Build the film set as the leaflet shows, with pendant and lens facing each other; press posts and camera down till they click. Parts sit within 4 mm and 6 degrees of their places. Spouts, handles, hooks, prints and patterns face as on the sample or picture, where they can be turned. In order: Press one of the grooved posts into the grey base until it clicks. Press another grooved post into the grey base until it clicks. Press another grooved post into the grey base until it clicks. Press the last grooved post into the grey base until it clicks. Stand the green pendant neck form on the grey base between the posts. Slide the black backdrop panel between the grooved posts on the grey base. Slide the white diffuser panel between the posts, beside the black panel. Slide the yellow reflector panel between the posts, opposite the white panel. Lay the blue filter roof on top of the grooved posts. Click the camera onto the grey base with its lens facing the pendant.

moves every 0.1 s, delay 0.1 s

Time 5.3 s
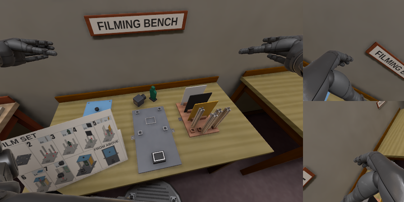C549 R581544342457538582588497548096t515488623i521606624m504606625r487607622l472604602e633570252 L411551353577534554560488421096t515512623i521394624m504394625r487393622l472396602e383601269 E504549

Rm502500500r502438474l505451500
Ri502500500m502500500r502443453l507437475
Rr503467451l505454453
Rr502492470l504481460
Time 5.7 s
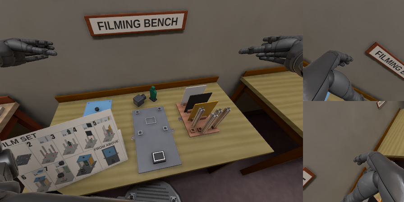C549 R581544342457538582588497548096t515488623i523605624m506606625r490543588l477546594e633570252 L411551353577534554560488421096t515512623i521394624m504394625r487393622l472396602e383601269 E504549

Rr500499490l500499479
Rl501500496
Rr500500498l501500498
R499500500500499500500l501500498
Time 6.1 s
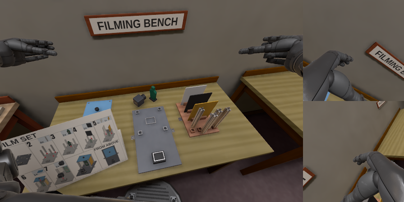C549 R581544342457538582588497548096t515488623i524605624m506606625r490540570l479538562e633570252 L411551353577534554560488421096t515512623i521394624m504394625r487393622l472396602e383601269 E504549

R497502501499498501500r500500498
R495504502498497503500r500500498
R492506502497496504500l500501499
R490507503496494505500
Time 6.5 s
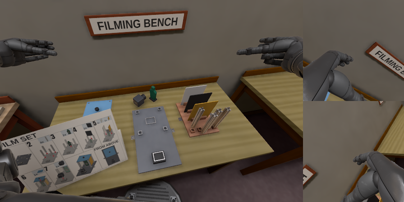C549 R578545343452538579586501551096t515488623i524605624m506606625r490540567l479538560e632570253 L411551353577534554560488421096t515512623i521394624m504394625r487393622l472396602e383601269 E504549

R488509503495493506500r500501499e500499500
R486510503494491507500e501497498
R484510502494490508500e500499499
R482510502493489510500e500501500
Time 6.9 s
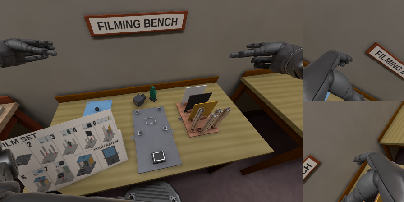C549 R572550344439539569578513561096t515488623i524605624m506606625r490540567l479539560e632570253 L411551353577534554560488421096t515512623i521394624m504394625r487393622l472396602e383601269 E504549

R479510501493489512500e499502502
R477508500492488514500e499502503
R477507499492488516500e499502502
R477504498492487518500e499501501
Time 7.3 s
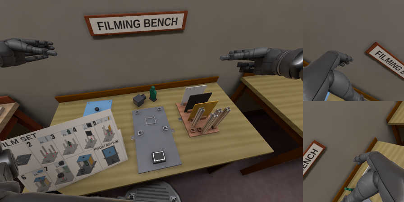C549 R563553344424533556565532569096t515488623i524605624m506606625r490540567l479539560e632571253 L411551353577534554560488421096t515512623i521394624m504394625r487393622l472396602e383601269 E504549

R477501497492487521500e499501500
R478496497492488523500e499501500
R480492498491489525500e500502500
R483488499491490527500e498502503
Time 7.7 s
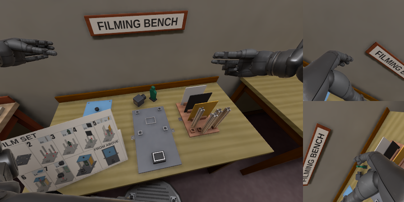C549 R553552342408512538537557573096t515488623i524605624m506606625r490540567l479539560e632572254 L411551353577534554560488421096t515512623i521394624m504394625r487393622l472396602e383601269 E504549

R487484501491491529500e499503502
R492479503491493531500e499503501
R498475506491495533500e499502501
R505474511490497534500e499503501
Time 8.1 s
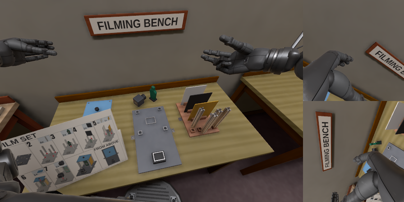C549 R548543343407476527500574567096t515488623i524605624m506606625r490540567l479539560e631573255 L411551353577534554560488421096t515512623i521394624m504394625r487393622l472396602e383601269 E504549

R514474516489500536500e499503501
R522475521489503537500e499505500
R530478526488505538500e498504502
R538484531486507538500e498503503
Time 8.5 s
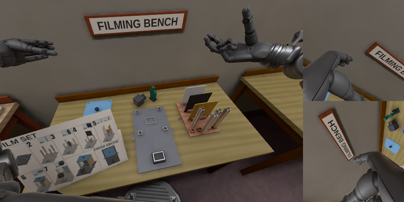C549 R557530352436433537457572555096t515488623i524605624m506606625r490540567l479539560e631575255 L411551353577534554560488421096t515512623i521394624m504394625r487393622l472396602e383601269 E504549

R547491535484510538500e499503501
R553501537483512537500e499504501
R559512538482514537500e499504500
R562524537480516536500
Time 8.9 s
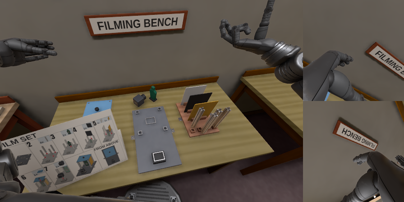C549 R581530369485423562430552549096t515488623i524605624m506606625r490540567l479539560e630576256 L411551353577534554560488421096t515512623i521394624m504394625r487393622l472396602e383600269 E504549

R562535535478517535500
R561546531476518535500e498504502
R558557525474518534500e498504502
R553567517473518532500e498505501
